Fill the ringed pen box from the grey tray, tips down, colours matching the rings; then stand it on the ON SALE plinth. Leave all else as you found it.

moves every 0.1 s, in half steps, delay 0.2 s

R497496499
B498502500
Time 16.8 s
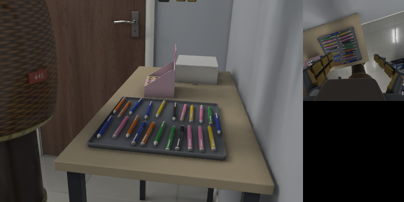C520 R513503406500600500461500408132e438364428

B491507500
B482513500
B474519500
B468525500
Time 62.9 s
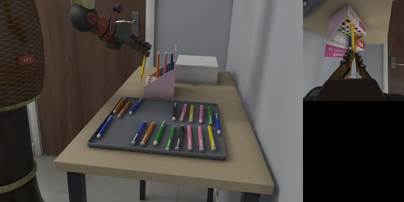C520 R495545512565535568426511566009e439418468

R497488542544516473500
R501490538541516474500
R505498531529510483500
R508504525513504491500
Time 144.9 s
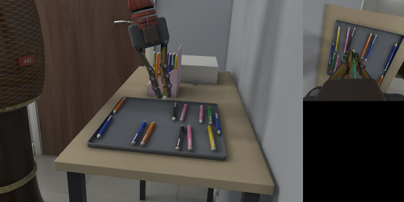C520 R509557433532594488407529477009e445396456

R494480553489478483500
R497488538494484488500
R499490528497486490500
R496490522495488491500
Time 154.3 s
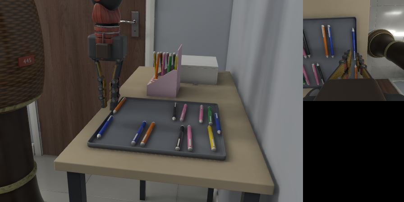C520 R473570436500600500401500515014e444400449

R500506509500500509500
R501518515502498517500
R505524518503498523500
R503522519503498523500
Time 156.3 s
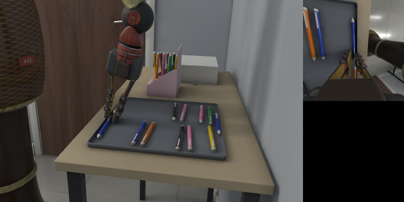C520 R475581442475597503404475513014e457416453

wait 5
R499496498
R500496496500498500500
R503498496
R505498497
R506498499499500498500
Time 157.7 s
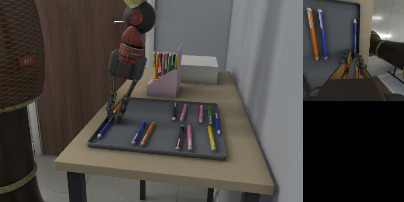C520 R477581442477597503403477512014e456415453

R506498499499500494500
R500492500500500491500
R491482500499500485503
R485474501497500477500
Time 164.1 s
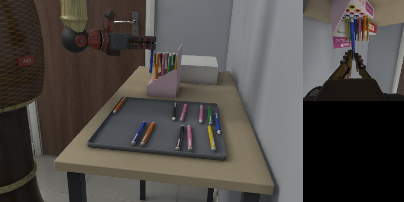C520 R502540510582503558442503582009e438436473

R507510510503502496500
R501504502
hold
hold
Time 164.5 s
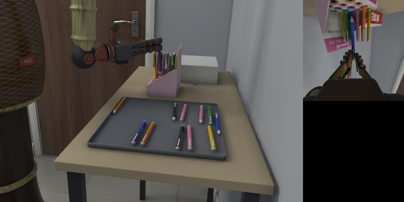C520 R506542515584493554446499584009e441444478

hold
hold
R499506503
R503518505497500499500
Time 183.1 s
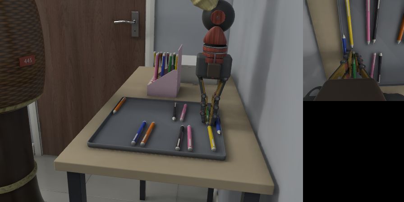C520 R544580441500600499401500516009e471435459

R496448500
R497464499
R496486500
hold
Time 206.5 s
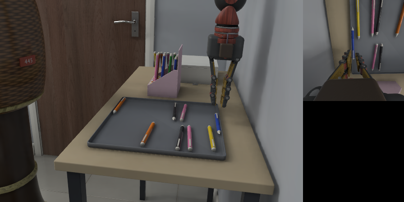C520 R552569446500600500401500513014e471432463

Re517508498
R499498498
Re513500495
Re513500495
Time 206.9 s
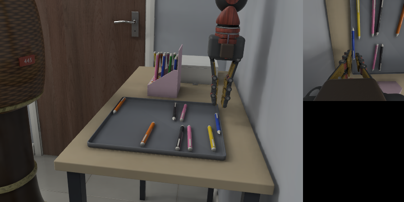C520 R552570446500600500401500514014e471434463

hold
Re515502499
hold
hold
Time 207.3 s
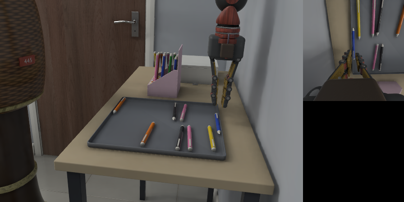C520 R552569446500600500401500513014e471433463

R497506506499502489500
R494518514498502479500
R491522518497502477500
R494520519497500477500
R496522518496500475500
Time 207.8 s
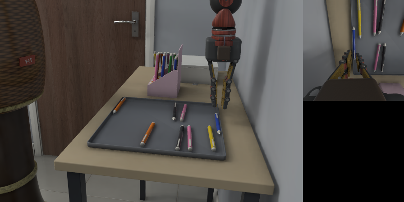C520 R551573448509600499401509514014e469430465

R493522517497502477500
R494518510499502485500
R497514504
R497510499
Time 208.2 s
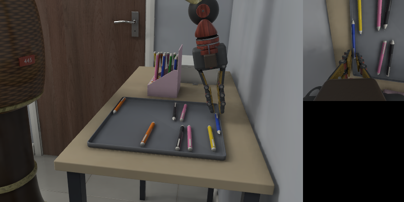C520 R551578452525597496404525515014e468429467

hold
hold
hold
hold
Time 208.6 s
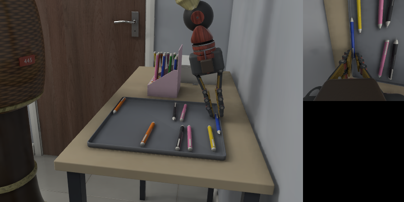C520 R551580452526596496405526515014e468430466

hold
hold
R497498499
R497498499
R497500499
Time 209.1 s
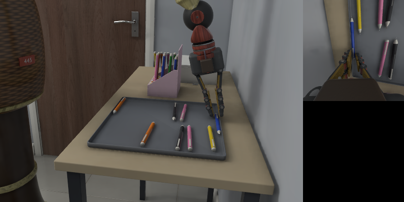C520 R551580452526596496405526515014e468430466

hold
R497500499
hold
R497496499
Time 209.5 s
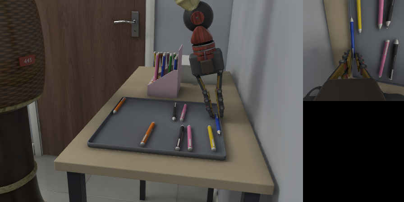C520 R551580452526596496405526515014e468431466

hold
hold
hold
hold
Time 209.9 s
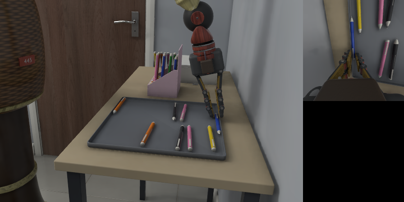C520 R551580452526596496405526515014e468430466

hold
R496496497500498500500
hold
R495494498
R493496499
R493498499
R491500500
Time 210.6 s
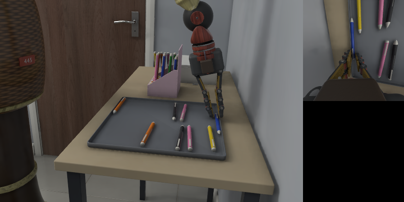C520 R551580451526596496405526514014e468430466

R489498501
R487498500499500503500
R485498501501500506500
R485498501501500511500
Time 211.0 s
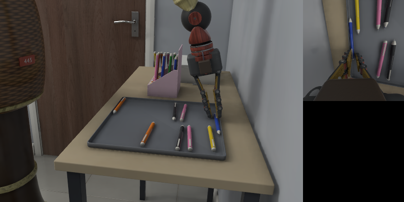C520 R549580451525597496404526514014e468430466

R487498500502500512500
R489498501502500512500
R496492500502500512500
R502484499503500514503
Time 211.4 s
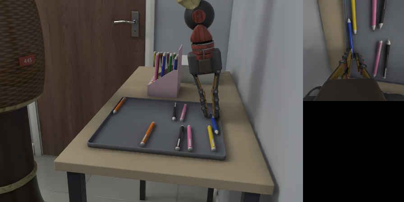C520 R547580452518598497403518514014e469430466

R508474498504500521500
R512470496504500525500
R505480497503500519500
hold
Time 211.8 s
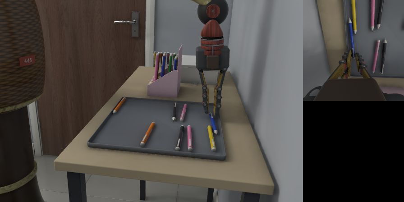C520 R549577452503600499401503515016e471434466

hold
hold
hold
hold
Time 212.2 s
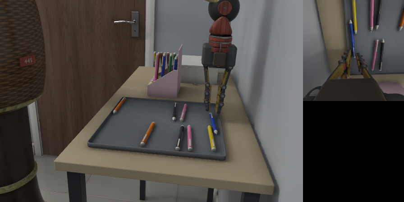C520 R549576452500600500401500515017e472435466

hold
R493500495500494500500
R486504491500488500500
R487514493
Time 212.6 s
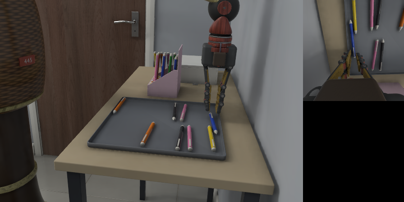C520 R549576451500600500401500513018e472435466

R494520497502496499500
R497516499
R498506501499500498500
R494498501
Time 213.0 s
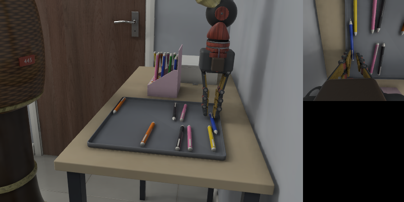C520 R547580450500600500400500508017e472438465

R491496500
hold
R497498499
R500500500
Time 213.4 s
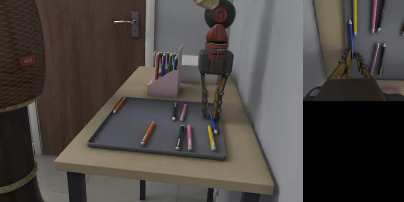C520 R547581451500600500400500509017e472438465

R500502500
R497502499
hold
hold
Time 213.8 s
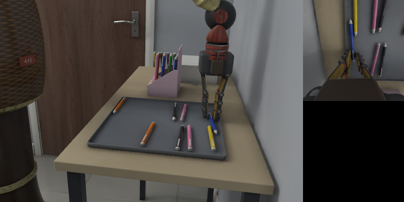C520 R547582451500600500400500509018e472439465

R497494499500500500482
hold
hold
hold
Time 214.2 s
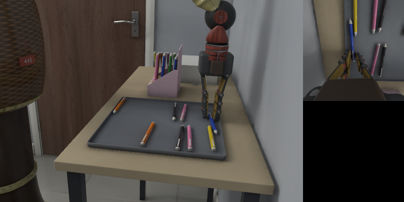C520 R547582450500600500400500509018e472439465

hold
hold
hold
hold
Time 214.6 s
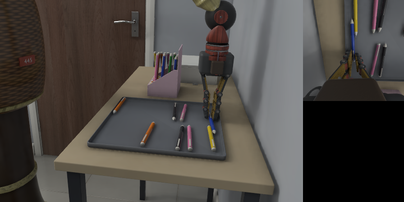C520 R547582451500600500400500509009e472439465

R496494500
R496480500
R497464499
R497450499
R497448499
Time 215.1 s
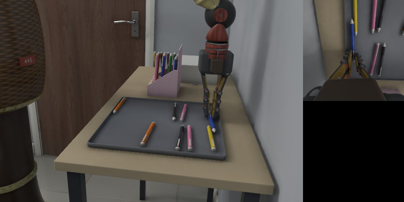C520 R547578451500600500400501509009e471436465

R497464499
hold
hold
hold
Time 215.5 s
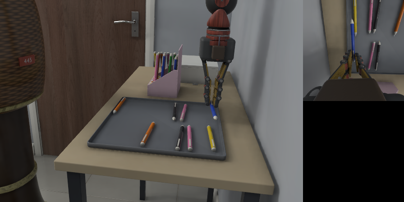C520 R547572451500600500400500509009e470431466

R488484506502500499500
R474472516505502497500
R458456531517508489500
R444448540527514483500
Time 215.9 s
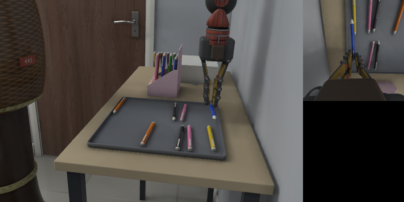C520 R545570452501600501400501509009e469427466

R441446542534518478500
R442450541538520478500
R445456542540520477500
R447458541540520477500
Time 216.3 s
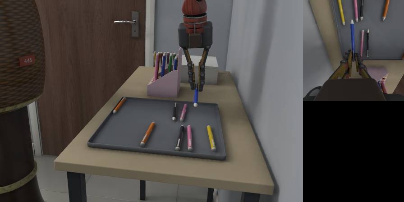C520 R533559461517596521403512523009e458410462

R446460544539520475500
R446458548541520474500
R444458552543522473500
R444458554543522471500
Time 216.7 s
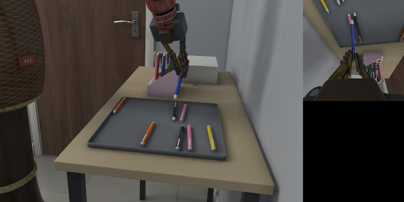C520 R522551470537583542411520541009e445404459

R449460554543524471500
R452462554545524470500
R459464555545524470500
R465466554547524469500
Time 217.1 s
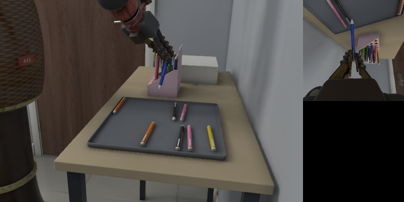C520 R511543482560558555424520562009e434406458

R471470553547524469500
R479474551546524467500
R490478550544524468500
R499484550545524470500
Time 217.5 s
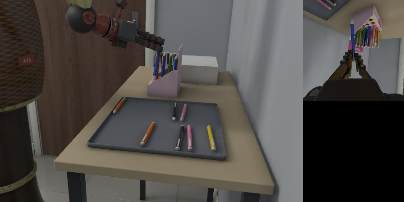C520 R506538494579524556440512579009e434418461

R518498552538520474500
R530514550527516479500
R526526534515508490500
R513530516505504497500
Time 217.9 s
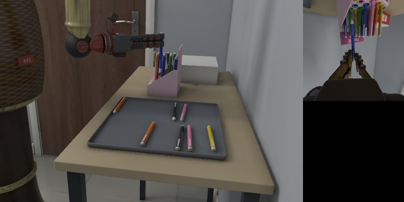C520 R510538505588495547453499588009e441437474

R504518503
hold
R497498499
hold
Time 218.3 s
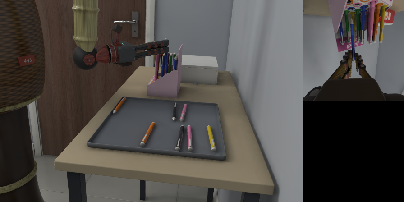C520 R512542507589493545455498589009e443443477

hold
hold
hold
hold
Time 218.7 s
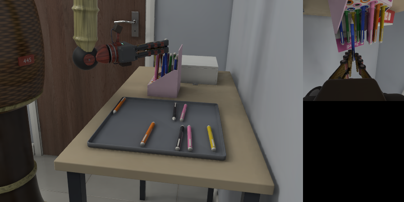C520 R512543507589493545455498589009e443443477

R501510502499500498500
R503524505496500497500
R503530505
R502528504
R501532502
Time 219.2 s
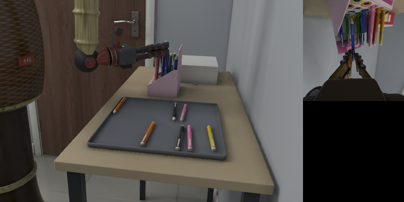C520 R513547508589493545455500589009e444448477

R501534502497500504500
R505532504494500510500
R507526505491500514500
R505512504
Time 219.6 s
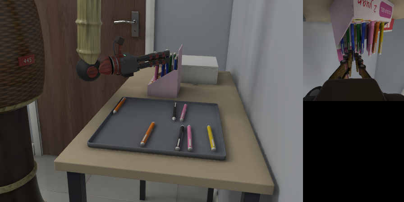C520 R514554509589495545455500589009e445454478

R500500500
hold
hold
R497496499500500500510
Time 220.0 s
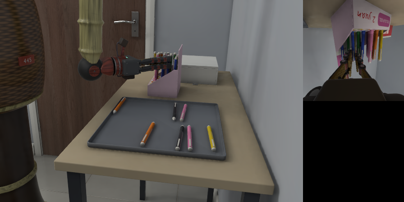C520 R515557510589501545455501589009e446452479

R497496499500500500505
hold
hold
R496496497
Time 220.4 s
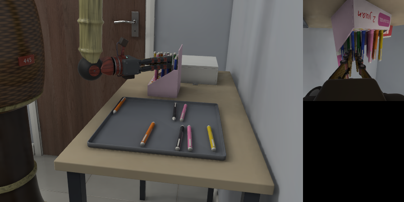C520 R515557509589501545455501589013e446452479

R489498488498500501500
R480498474495498503500
R479496455483490511500
R483496437470482520500
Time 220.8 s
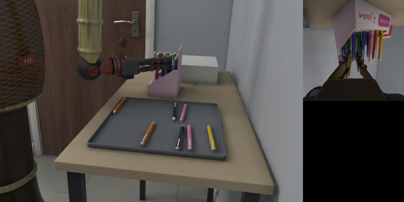C520 R513558507589503546454502589014e445451476

R490496424462476526500
R493498418459474530500
R500500412458476528500e474414441
R503502406458476528500
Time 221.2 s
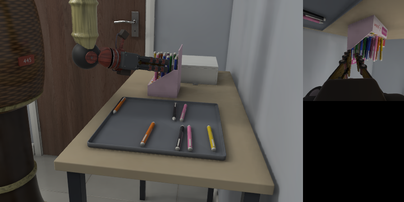C520 R511558492578530554440513579014e441434460

R508504401458476528500
R510506398461476529500
R514506396462478526500
R515508393462480526500
